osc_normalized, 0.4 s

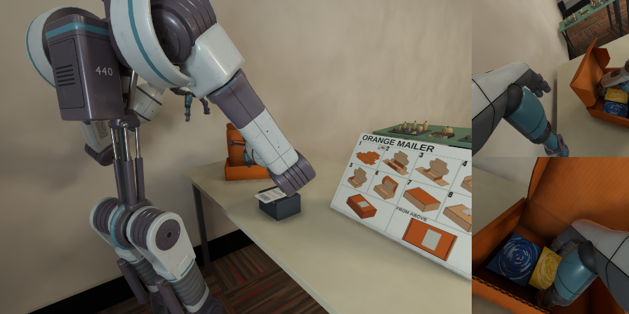R 654 7 25, 0 1 -100, 88 47 1, 85, tips 22 7 153, 30 112 155, 6 113 154. L 564 243 343, 13 -3 -99, -96 25 -13, 111, tips 21 8 154, 30 -124 155, 6 -124 155. Base. Camera -433 -581 481, 82 50 -29, 50 -86 -9

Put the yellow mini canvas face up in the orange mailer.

[-0.007, 0.007, 0.001, 0.000, 0.000, 0.000, -0.48, -0.002, -0.095, -0.001, 0.000, 0.069, 0.000, -0.001, 0.022, 0.000, 0.000, 0.000, 0.000, 0.000, 0.000, 0.000, -0.87, 0.000, 0.000, 0.000, 0.000, 0.000, 0.000, 0.000, 0.000, 0.000, 0.000, 0.000, 0.000]
